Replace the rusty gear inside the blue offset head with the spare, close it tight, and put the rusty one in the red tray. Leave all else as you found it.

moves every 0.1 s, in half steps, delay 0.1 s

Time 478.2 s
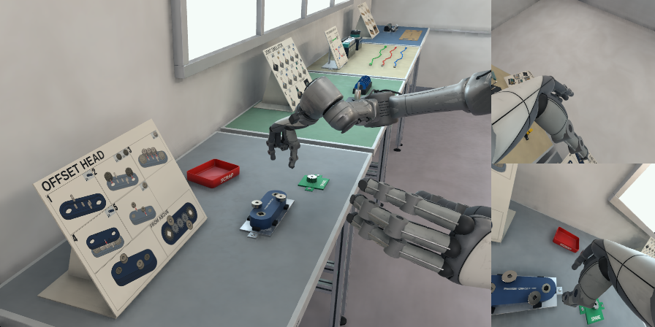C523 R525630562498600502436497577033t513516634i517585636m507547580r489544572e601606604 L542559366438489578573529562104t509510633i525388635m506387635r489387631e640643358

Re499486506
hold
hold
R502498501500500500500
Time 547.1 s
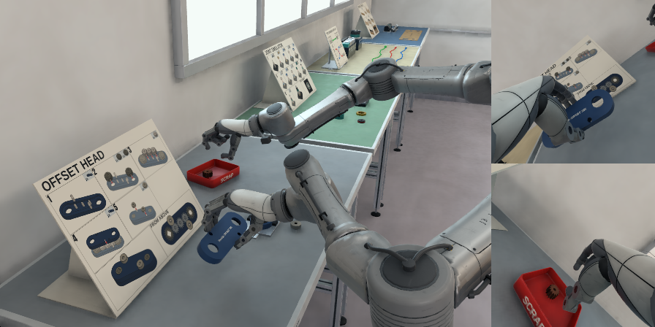C523 R478642606452586516414450511023t515523622i517578624m507547579r489543571e605586615 L491637477453587516580550468052t513485634i525417635m506417635r489417631e554598374

Rm500500501 Lt502455486
Lt502455486
Lt502455486
R505496499t500499502i500503503 Lt502455486
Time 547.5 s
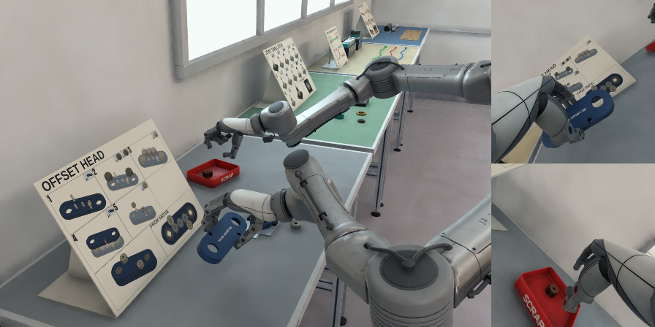C523 R478642606452586516414451511022t515523622i517578624m507547580r489543571e606585616 L490637477453587516580550468052t513485634i525417635m506417635r489417631e554598374

Rt498492508i499511509 Lt502455486
Rt496480512i499523512 Lt502455486
Rt495473509i500527507 Lt502455486
Rt496476503i501521501 Lt502455486
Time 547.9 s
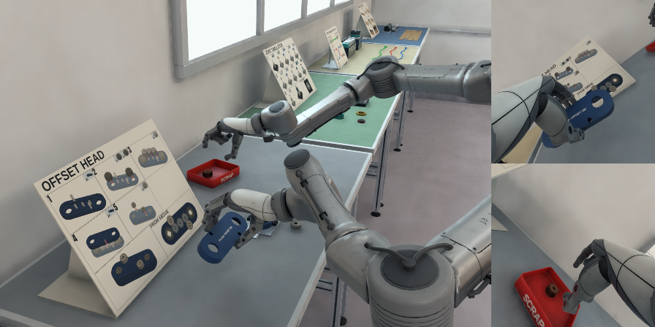C523 R478642606452586516414451511052t511505634i516601636m507547580r489543571e607585617 L491637477453587516580550468052t513485634i525417635m506417635r489417631e554598374

Lt502455486
Rt499493498i500504499 Lt502455486
Rt500497499 Lt502455486
Lt502455486r499506499
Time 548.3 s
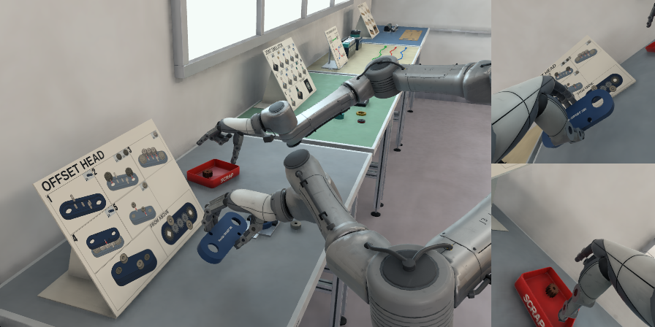C523 R478642605452586516414451511072t509491633i516612634m507547580r489543571e607585617 L491637477453587516580550468052t513485634i525417635m506417635r489417631e554598374

Rt500502501i500497501 Lt502455486
R520496498497504498500t501507501i500491501 Lt502455486
R545496495494510494500t502511501i500488501e509470512 Lt502455486r500506499
R571498494492518490500t502512500i500488500 Lt502455486
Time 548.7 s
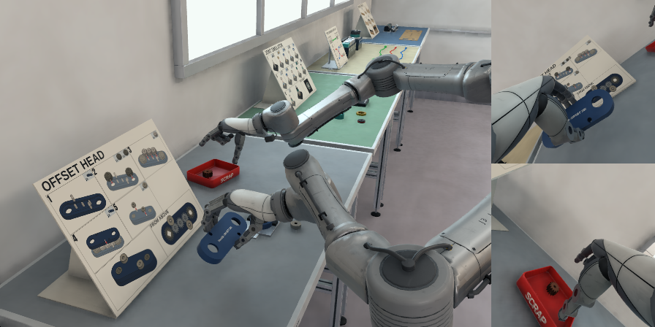C523 R481642605454587516413452514065t509495634i516605635m507547580r489543571e607584617 L490637477453587516580550468052t513485634i525417635m506417635r489417631e554598374

R590502494489524487500t502510500i500489500 Lt502455486
R600504493489526484500t502509500i500489500 Lt502455486
R606506492488526481500t502510500i500489500e533460522 Lt502455486
R608506491488528481500t502510500i500489500e532462517 Lt502455486
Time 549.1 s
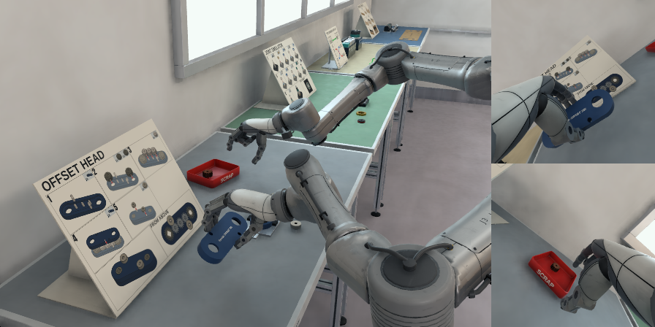C523 R504643603467593515414463535042t512509634i516589635m507547580r489543571e617573625 L491637477453587516580550468052t513485634i525417635m506417635r489417631e554598374

R608504491488528481500t502510500i500490500e534468518 Lt502455486
R608506491486528480500t502510500i500495500e529472513 Lt502455486m500512497
R606508492486528480500t500499500i500499500e529476513 Lt502455486
R603506492488526481500t500505499i501492499m500500499r500500499e529482510 Lt502455486
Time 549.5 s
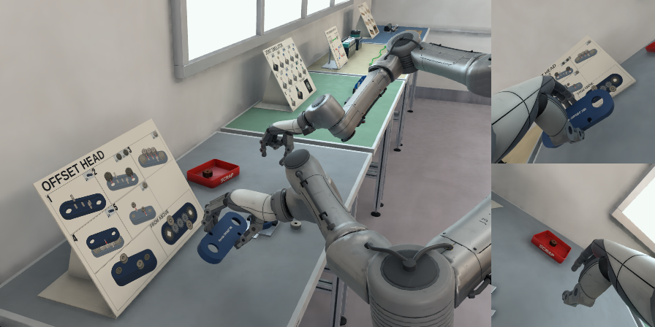C523 R525644601479597511418477553027t514520634i516580635m507547580r489543571e624568628 L491637477453587516580550468052t513485634i525417635m507417635r489417631e554598374

R600506493488526481500t500498500i500498500m499500500r501500500e529484510 Lt502455486
R589510493489524484500t501503500m500500501e526486511 Lt502455486
R577514493490520485500t500503500i500498500m500500501 Lt502455486
R561520495494516487500t501513498i501487498m500500498r499501498 Lt502455486
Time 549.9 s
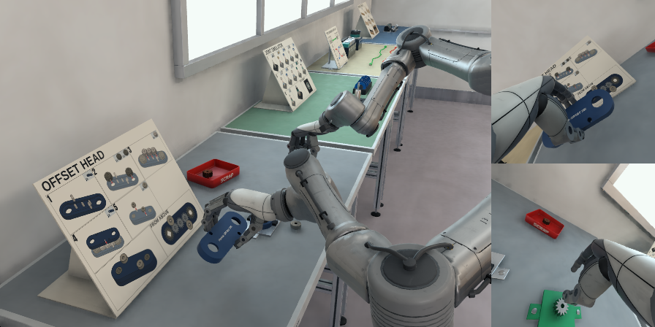C523 R547647599493600504429492570025t514521634i517578635m507547580r490543571e633565631 L491637477453587516580550468052t513485634i525417635m507417636r489417631e554598374

R546518497495514490500t500501500i499501500m500501500r499500500 Lt502455486
R527512498t500499501 Lt502455486
R513504498i499508501m500500501 Lt502455486
Lt502455486
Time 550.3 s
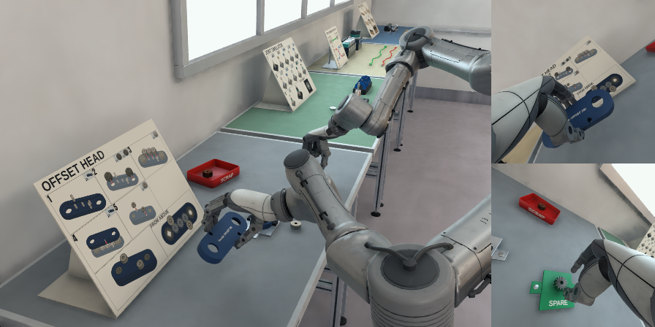C523 R553650599498600502433497574022t514524634i516577635m507548580r489543571e635565632 L491637477453587516580550468052t513485634i525417635m507417636r489417631e554598374

R503498499 Lt502455486
Lt502455486
Lt502455486
R503498499500502500500 Lt502455486
Lt502455486
Rt501502500 Lt502455486
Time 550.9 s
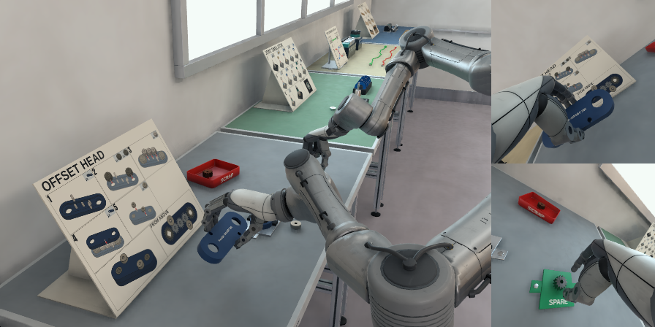C523 R553650599498600502433497575023t514523634i516578635m507547580r489543571e635565632 L491637477453587516580550468052t513485634i525417635m507417636r489417631e554598374

R498510496t500504499i500499500 Lt502455486
R492526490t501508498i501494499m500500499r500500499 Lt502455486
R495532490t500501500i500499500m500500501r500500501 Lt502455486
R499528495t499497500 Lt502455486
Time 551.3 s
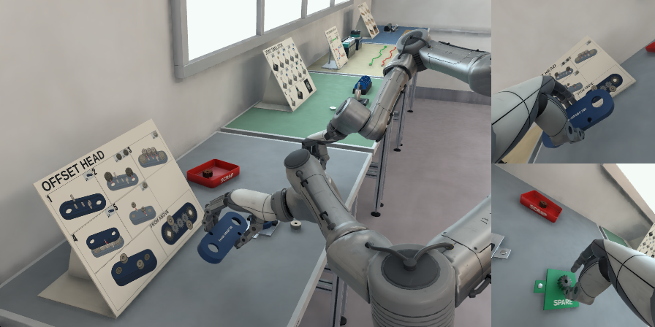C523 R552655597498600502433497575016t515529633i517575635m507547580r489543571e632569631 L491637477453587516580550468052t513485634i525417635m507417636r489417631e554598374

R501518498499498502500t499496501m500500501r500500501 Lt502455486
Lt502455486
R504500500500500500500 Lt502455486
Lt502455486r501506499
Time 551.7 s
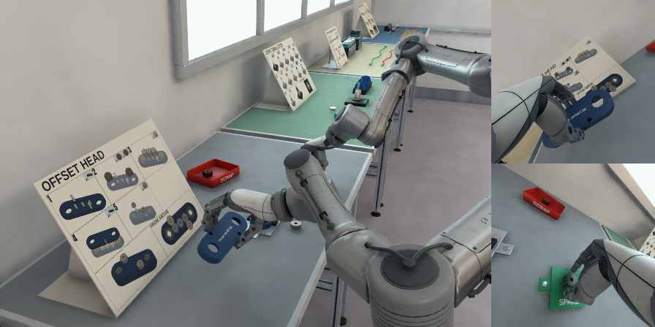C523 R552658597498600502433497574021t514525634i517577635m507547581r489543572e631571631 L491637477453587516580550468052t513485634i525417635m507417636r489417631e554598374

Lt502455486
Lt502455486
Lt502455486r500506499
Lt502455486
Rt500502500 Lt502455486
Rt501505500i500497500 Lt502455486
Rt501506500i500496500 Lt502455486
Rt501505500 Lt502455486
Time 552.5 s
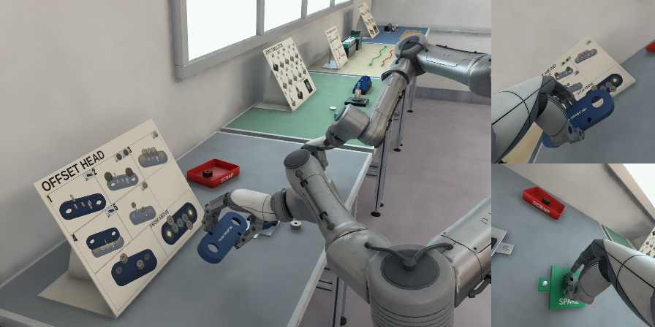C523 R552658597498600502433497574017t515527634i517576635m507547581r489543572e631571631 L491637477453587516580550468052t513485634i525417635m507417636r489416631e554598374

Rt501504500i500496500 Lt502455486
Rt500501500i500499500 Lt502455486
Rt500506498i500493498m500500498r500500498 Lt502455486
Rt501512497i501488497m500500496r500500497 Lt502455486
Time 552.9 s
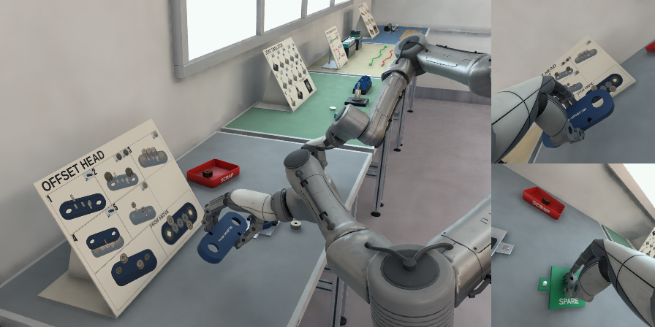C523 R552658597498600502433497574014t515530634i517574635m507547580r489543571e631571631 L491637477453587516580550468052t513485634i525417635m507417636r489416631e554598374

Rt501514496i502486496r500500497 Lt502455486
Rt501514496i502487497m500500496r500500497 Lt502455486
Rt501514496m500500497r500500497 Lt502455486
Rt501513497m500500497r500500497 Lt502455486
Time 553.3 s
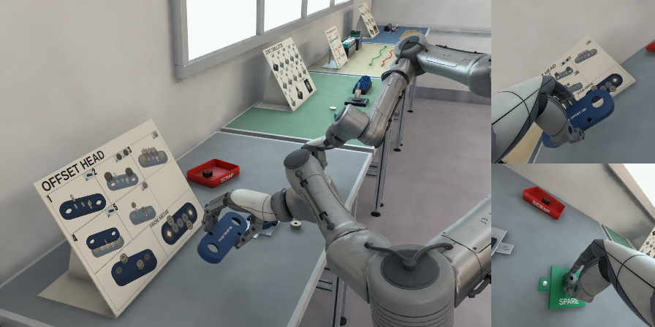C523 R552658597498600502433497574012t515532634i517573635m507547575r489543567e631571631 L491637477453587516580550468052t513485634i525417635m507417636r489416631e554598374

Rt500513497m500500497r500501497 Lt502455486
R503496499t500513497m500500497r500501497 Lt502455486
R503476499500502500500t500513496m500500497r500501497e495482497 Lt502455486
R501446498500504500500t500513496m500500497r500501497e502464501 Lt502455486
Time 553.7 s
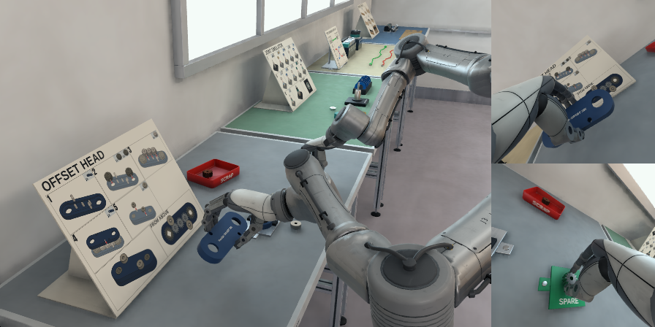C523 R552657597498600502433497574012t515531634i517573635m507547572r489544564e631571631 L491637477453587516580550468052t513485634i525417635m507417636r489416631e554598374

R487434476500504500500t500513496m500500497e478466489 Lt502455486
R465440446500506500500t500513497m500501498r500501498e441476474 Lt502455486
R446460420500508500500t500513497m500501498r500501499e408496456 Lt502455486
R434482404500508500500t500513497m500502499r500502499e392508444 Lt502455486
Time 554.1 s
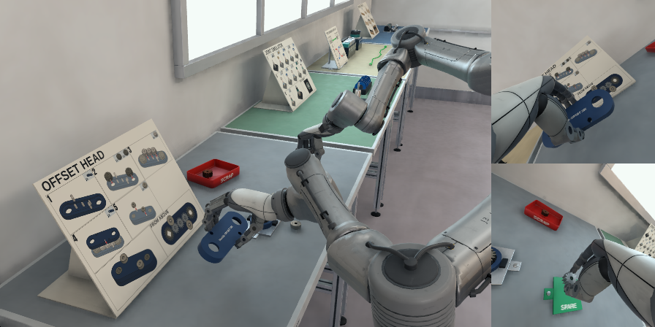C523 R546645589498600502436497577012t515531634i517573635m507548569r489545561e627564629 L491637477452586516580550468052t513485634i525417635m507417636r489416631e554598374

R433494398500506500500t500513496m500501499e388518430 Lt502455486
R435496400501506498500t500513496e394518424 Lt502455486
R437496403500506500500t500513496e403518418 Lt502455486
R440496405499506502500t500513496e412514414 Lt502455486
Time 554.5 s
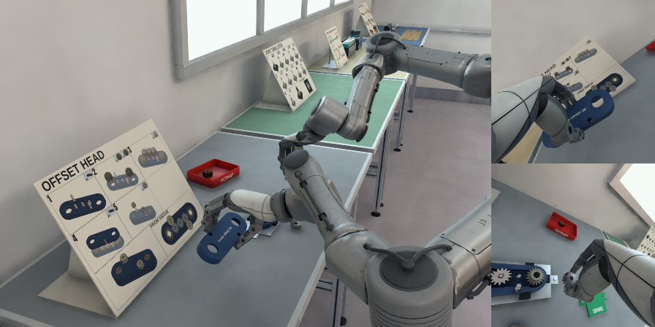C523 R531644568499600502441498580013t515532634i517573635m507549567r489547560e604567615 L490637477453587516580550468052t513485634i525417635m507417636r489416631e553598374

R448502419499506502500t500513497 Lt502455486
R460512436t500513497 Lt502455486
R476524462502502501500t500513497 Lt502455486
R492530486t500513496 Lt502455486
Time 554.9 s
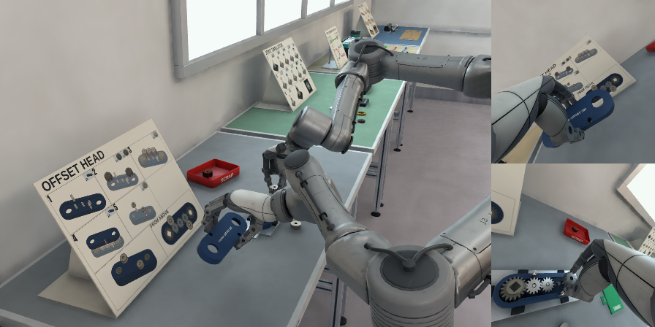C523 R520646551499600502444498583013t515531634i517572635m507549567r489547560e588570599 L490637477453587516580550468052t513485634i525417635m507417636r489416631e554598374

R503524499499500502500t500513496 Lt502455486
Rt500513496 Lt502455486
R503500502t500513496 Lt502455486
Rt500513497 Lt502455486
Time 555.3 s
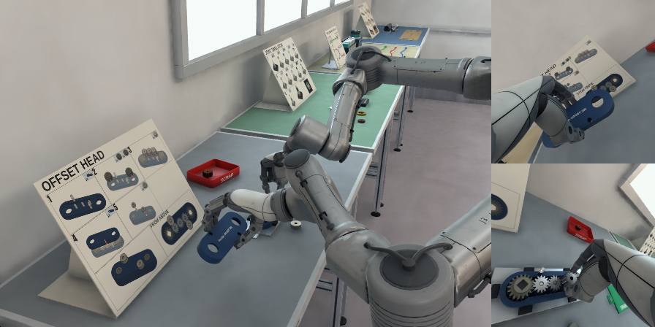C523 R519650551499600502444498583013t515532634i517573635m507549567r489547560e586574597 L491637477453587516580550468052t513485634i525417635m507417636r489416631e554598374

Rt500513497 Lt502455486
Rt500513497 Lt502455486
Rt500513496 Lt502455486
Rt500513496 Lt502455486
Rt500513496 Lt502455486
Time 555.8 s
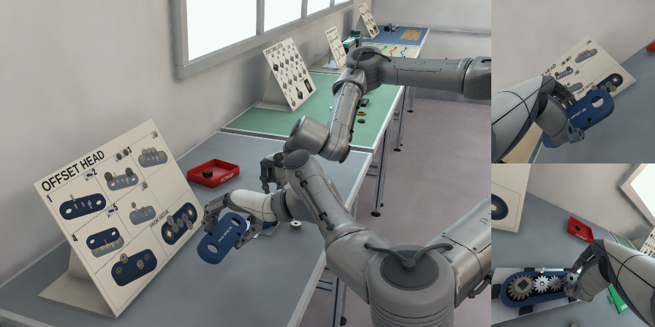C523 R519651550499600502444498583013t515531634i517573635m507549567r489547560e586574597 L490637477453587516580550468052t513485634i525417635m507417636r489416631e554598374

Rt500513496 Lt502455486
Rt500513497 Lt502455486
R502498504t500513497 Lt502455486
Rt500513497 Lt502455486
Rt500513496 Lt502455486
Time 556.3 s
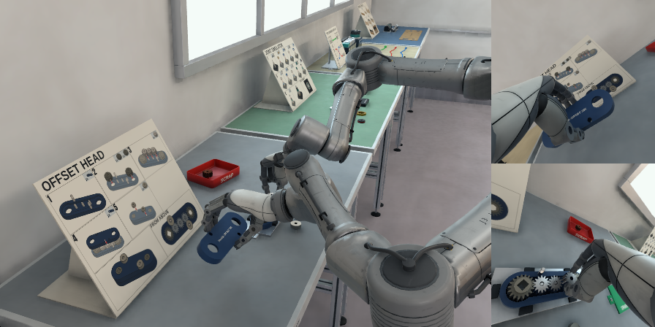C523 R519651551499600502444498583013t515531634i517572635m507549567r489547560e586574597 L490637477453587516580550468052t513485634i525417635m507417636r489416631e554598374

Rt500513496 Lt503455486
Rt500513496 Lt503455486
R504498500t500513496 Lt503455486
R505498499t500513497 Lt503455486
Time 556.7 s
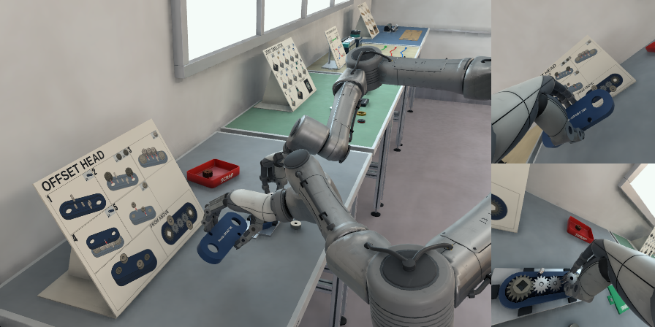C523 R519651551499600502444498583013t515532634i517573635m507549567r489547560e586574597 L490637477453587516580550468052t513485634i525417635m507417636r489416631e554598374

R505500499t500513497 Lt503455486
R505506499t500513497 Lt503455486
R504508500t500513496 Lt503455486
R502508501502496501500t500513496e498502496 Lt503455486
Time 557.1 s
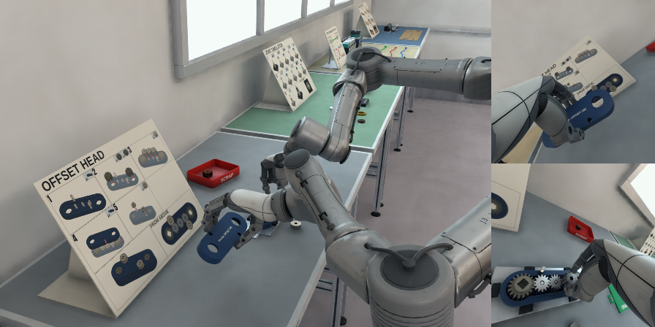C523 R520652550499600502444498583013t515531634i517573635m507549567r489547560e586575597 L491637477453587516580550468052t513485634i525417635m507417636r489416631e554598374

R503508499502492501500t500513496e498500496 Lt503455486
R504508500500494500500t500513496 Lt503455486
R505506503499496502500t500513496i502486496 Lt503455486
R503504502t500512497 Lt503455486
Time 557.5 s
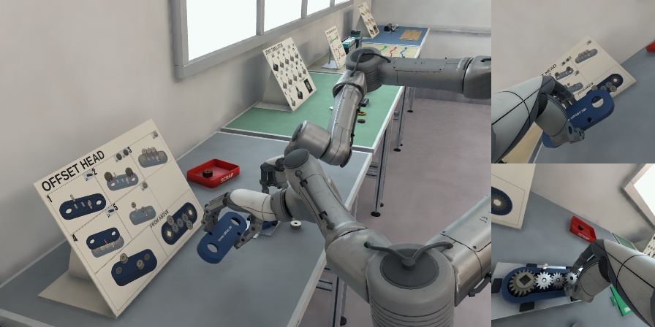C523 R519654550499600503441497581012t515532634i517573635m507549567r489547560e586575596 L490637477453587516580550468052t513485634i525417635m507417636r489416631e554597374

Rt500512497 Lt503455486
Rt500513497 Lt503455486r499506499
Rt500513497i501487497 Lt503455486
Rt500509498i501492498 Lt503455486e538608511
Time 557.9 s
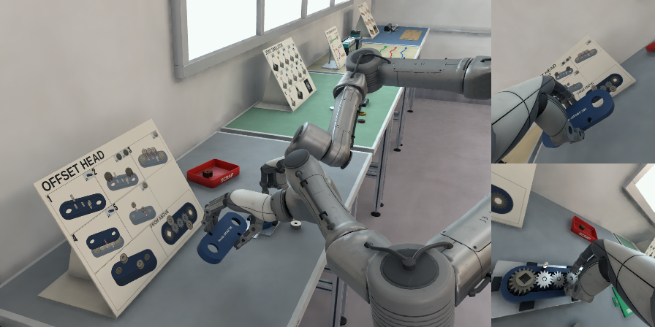C523 R519655550498600502440497580013t515531634i517572635m507549567r489547560e587576597 L490637477453587516580550468052t513485634i525417635m507417636r489416631e554598374

R504496500500502500500t500502500i500498500 Lt503455486r500506499
Rt500499500i501500500 Lt503455486m499513497
Ri500501500 Lt503455486
R503498502t500499500 Lt503455486
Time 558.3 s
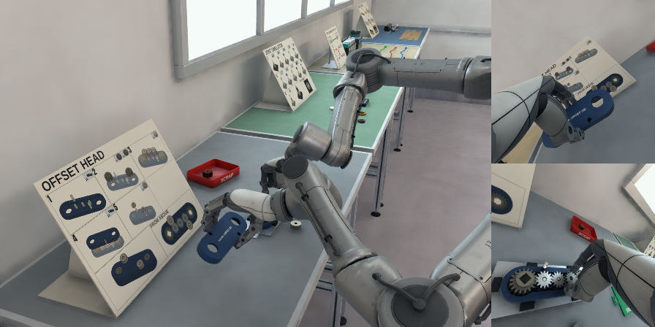C523 R520654550498600503441497581014t515530634i517574636m507549567r489547560e586576597 L490637477453587516580550467052t513485634i525417635m507417636r489416631e559611375

R503494502t500499500 Lt503455486
R502490501500498500500t500498500i500501500 Lt503455486
Rm500500501 Lt503455486
Rt500497500m500499506r500498505 Lt503455486
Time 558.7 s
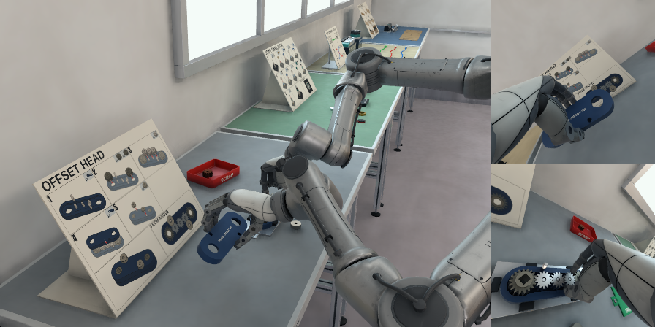C523 R519654550498600502440497580016t515529634i517574635m507549567r489547560e586575597 L491637477453587516580550468052t513485634i525417635m506417636r489417631e559611375

Ri499500500r500499505 Lt503455486
Rt500498500i499500500m500500506r500499506 Lt502455486
R504490500i499501500m500500506r500499505 L506494509498500499500t502455486
R504464500m500500502r500499505 L514496532497500493500t502455486
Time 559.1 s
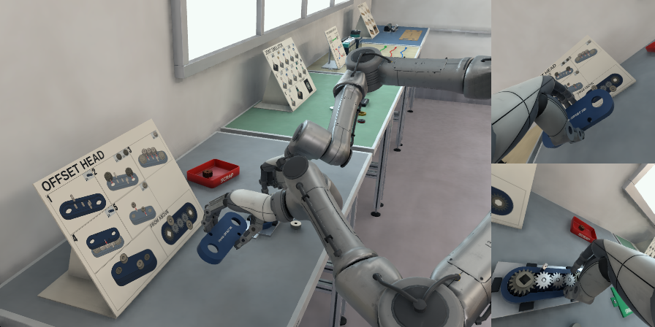C523 R519653550498600502440497580019t515526634i516575635m507548574r489546566e587575597 L491637477453587516580550468052t513485634i525417635m506417636r489417631e558611376

R509444512501498503500m500500502r500498504 L523496558497500486500t502455486
R522442541506488509500m500500502 L530498581494500480500t502455486
R535450570512478514500e556462566 L535498596490500478500t502455486i499523495
R546468591515474521500m500500502e577472582 L540498604489500475500t502455486
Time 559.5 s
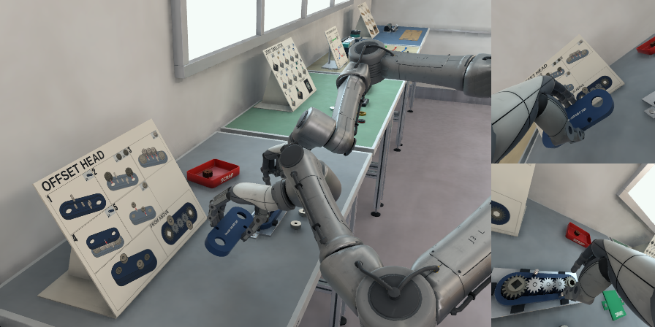C523 R522643556493600506436491576020t514526634i516577635m507548578r489543571e594567606 L495638490464592513586539466052t513485634i525417635m506417636r489417631e550613392

R554480600518470525500m500500502e594484585 L541498607491502473500t502455486
R555486601520468524500 L539500605491502473500t502455485
R553486598519470523500 L538500603491500473500t502455485e474498624
R551490594517472522500 L538500603491500473500t502455485
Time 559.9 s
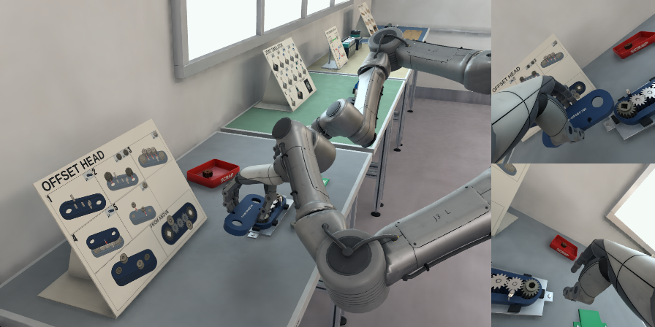C523 R530638575476596515425472560020t514526634i516577635m507547579r489543571e610564620 L503640510481598506591520463052t513485634i526417636m506417636r489416631e543612411

R546490586515474521500e615498553 L538502603491500476500t502456486i498524494e482472615
R539492575513476517500e600494540 L536502595495500485500t502456486e486466599
R531494556511482513500e578496526 L532502582498500492500t502456486e496476584
R518496528505490508500 L528504569t502456486e498474569
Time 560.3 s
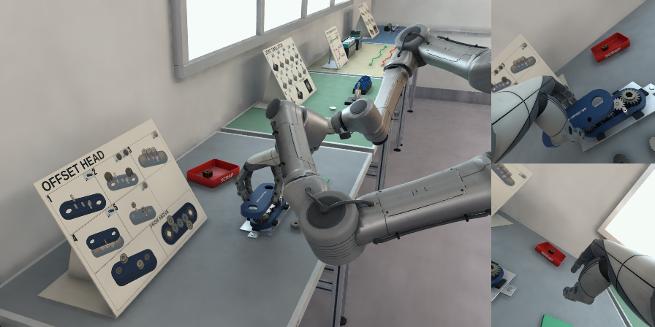C523 R539636594459589520420455540020t514526634i516577635m507547580r489543571e635563632 L512642532498600500593502463052t513484634i526417636m506416636r489416632e540608436

L522506553t502456486e499478551
L513514529t502456486e505496531
L509516512t502456486
L505508503t502456486
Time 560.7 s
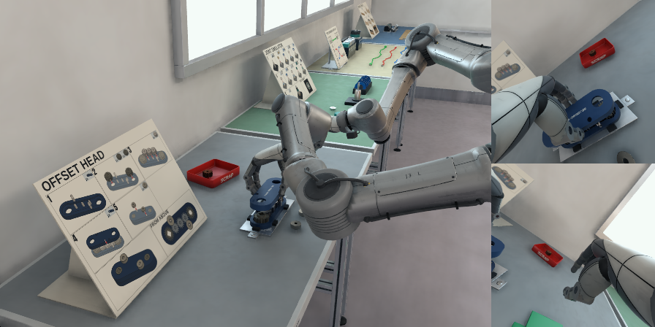C523 R541636598455587520420451536020t514526634i516577635m507547580r489543571e640563633 L517645545500600499593500463052t513484634i526417636m506416636r489416632e540605448

Lt502456486i497524494
Lt502456486
Lt502456486m500514496
Lt502456486
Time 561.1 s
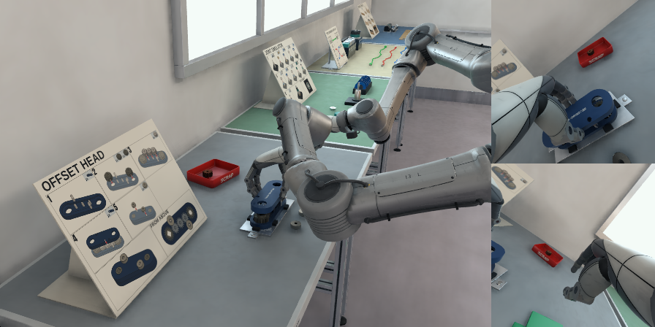C523 R541636598455587519420451536020t514526634i516577635m507547580r489543571e640563634 L517647546499600500593500463052t513484634i524417636m506416636r489416632e540606448

Lt502456486
Lt502456486
Lt502456486
Lt502456486
Lt502456486
L501494494t502456486
R501496494 Lt502456486r501506499
L501494494t501456486
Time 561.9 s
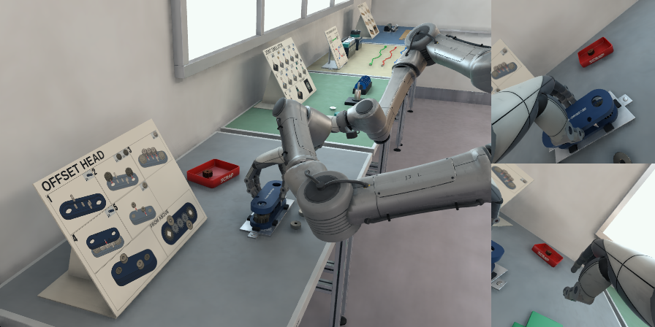C523 R541636598455587519420451536020t514526634i516577635m507547580r489543571e640563634 L517647545499600500593500463052t513484634i524417636m506416636r489416632e540606448

Lt501456486
Lt501456486
Lt501456486
Lt501456486
L501494498t501456486
L501496498t501456486
L502500497t501456486
L502504497t501456486
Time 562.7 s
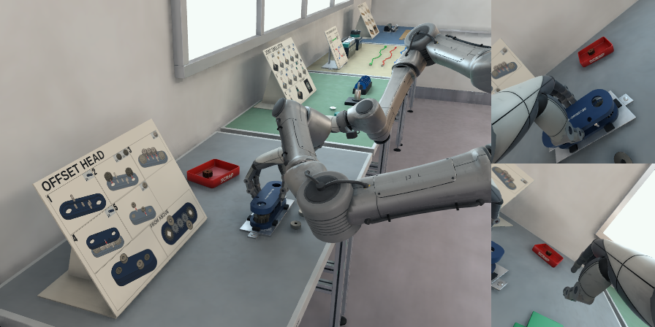C523 R541635597455587519420451536020t514526634i516577635m507547580r489543571e640563633 L517647545499600500593500463052t513484634i524417636m507416636r489416631e540606448

L502506497t501456486
L501506498t501456486
L501506498t501456486
L502504497t501456486
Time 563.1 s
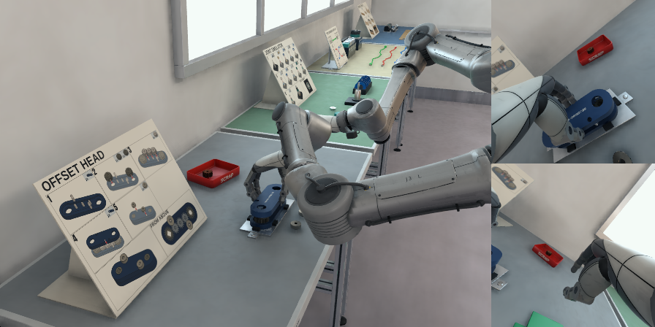C523 R541635597455587519420451536020t514526634i516577635m507547580r489543571e640563633 L517650545499600500593500463052t513484634i524417636m507416636r489416631e541607447

L502504497t501456486
L502504497t501456486
L502502497t501456486
L502500497t501456486e496490502
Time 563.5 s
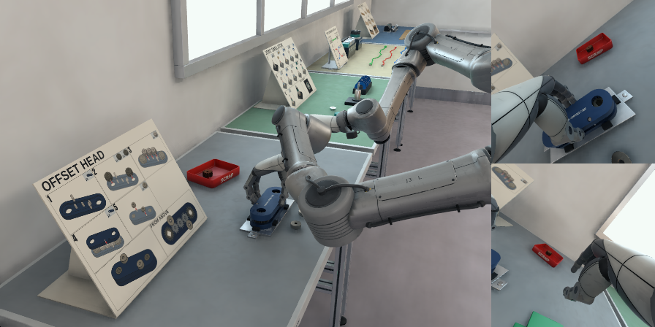C523 R541635597455587519420451536020t514526634i516577635m507547580r489543571e640563633 L517652545499600500593500463052t513484634i524417636m507416636r489416631e541608447

L501498498t501456486e493482500
L499496497t501456486e495484501
L500496496t501456486e497492501
L503496495t501456486i499524494e499498502
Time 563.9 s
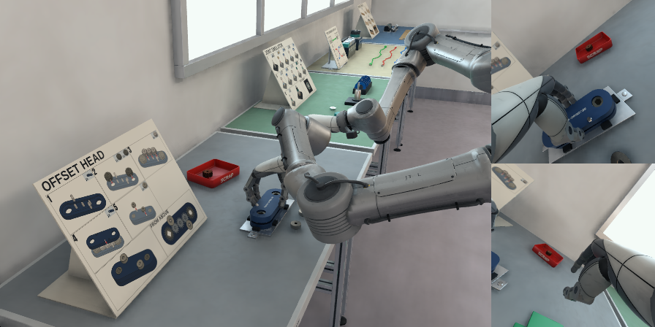C523 R541635597455587519420451536020t514526634i516577635m507547580r489543571e640563633 L517653545499600500593501463052t513484634i524417636m507416636r489416631e540606447

L505498496t501456486e501502503
L504498498t501456486e502502501
L502500497t501456486r499506499e502502504
L501500498t501456486e501500503
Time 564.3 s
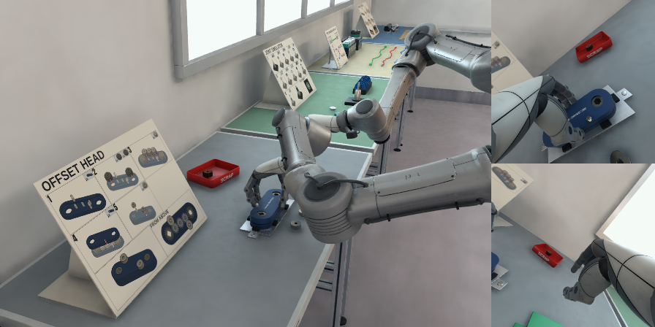C523 R541635597455587519420451536020t514526634i516577635m507547580r489543571e640563633 L517654545499600500593501463052t513484634i526417636m507416636r490416632e540606447

Lt501456486
Lt501456486
Lt501456486
Lt501456486
Rt500498500i500501500 L502498497t500474495i499514498m500508498r500504500
R502498497502498501500 L502500497t500498500i500501500m500501500r500501500
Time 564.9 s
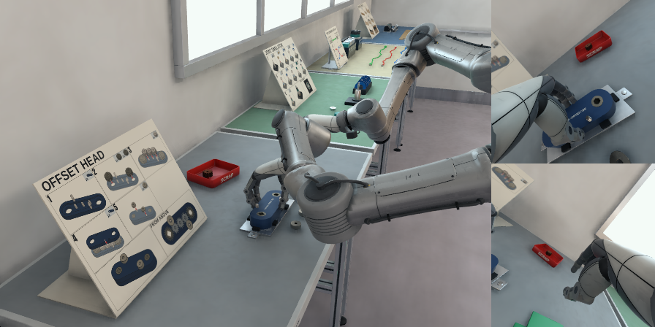C523 R541635597455587519420451536020t514526634i516577635m507547580r489543571e640563633 L517655545499600500593500463052t513484634i526417635m507416636r489416632e540606447

Ri500501500 Lt500501500i500499500m500499500r500499500
Rt500499500
Lt500500499i500499500m500499500r500499500
Lm500499500r500499500
Lt499504500i500496500m500496500r500495500
